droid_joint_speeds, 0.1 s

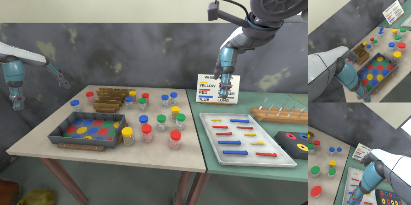R joints 139 41 -76 118 73 -97 74, 684 -61 286, 0 0 -100, 100 0 0, 119, tips 21 -14 152, 30 130 154, 6 130 155. L joints -63 72 126 133 94 -76 29, 477 481 259, 0 0 -100, -100 0 0, 119, tips 21 14 152, 33 -129 154, 9 -130 154. Torso joints 283. Camera 261 29 452, 79 27 -55, 32 -95 0

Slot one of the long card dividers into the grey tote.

[-0.01, 0.01, 0.00, -0.01, 0.00, 0.01, -0.02, 0.00, 0.000, 0.000, 0.000, 0.000, 0.000, 0.000, 0.000, 0.000, 0.000, -0.03, 0.13, -0.06, -0.10, -0.11, 0.02, 0.01, 0.01, 0.000, -0.029, 0.010, 0.000, 0.060, 0.010, 0.004, 0.030, 0.000, 0.000]
